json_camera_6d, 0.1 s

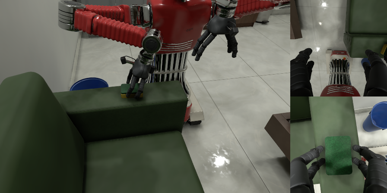R -56 -35 877, -36 71 61, -5 -66 75, 72, tips 18 -45 147, 18 43 147, -18 43 147, -18 -44 147. L 268 -166 779, 0 75 67, -99 11 -13, 126, tips 18 74 147, 18 -74 147, -18 -74 147, -18 74 147. Camera 1195, 0 -75 -66
{"right": {"position": [-0.056, -0.035, 0.877], "rotation": [-0.932, -0.237, -0.275, -0.051, -0.665, 0.745], "gripper": 0.072, "thumb": [0.018, -0.045, 0.147], "index": [0.018, 0.043, 0.147], "middle": [-0.018, 0.043, 0.147], "ring": [-0.018, -0.044, 0.147]}, "left": {"position": [0.268, -0.166, 0.779], "rotation": [0.165, 0.658, -0.735, -0.986, 0.107, -0.125], "gripper": 0.126, "thumb": [0.018, 0.074, 0.147], "index": [0.018, -0.074, 0.147], "middle": [-0.018, -0.074, 0.147], "ring": [-0.018, 0.074, 0.147]}}

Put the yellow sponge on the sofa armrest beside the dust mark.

{"right": {"position": [-0.056, -0.035, 0.877], "rotation": [-0.932, -0.237, -0.275, -0.051, -0.664, 0.746], "gripper": 0.081, "thumb": [0.018, -0.048, 0.146], "index": [0.018, 0.049, 0.146], "middle": [-0.018, 0.047, 0.146], "ring": [-0.018, -0.048, 0.146]}, "left": {"position": [0.268, -0.166, 0.779], "rotation": [0.165, 0.657, -0.736, -0.986, 0.107, -0.125], "gripper": 0.126, "thumb": [0.018, 0.074, 0.147], "index": [0.018, -0.074, 0.147], "middle": [-0.018, -0.074, 0.147], "ring": [-0.018, 0.074, 0.147]}}
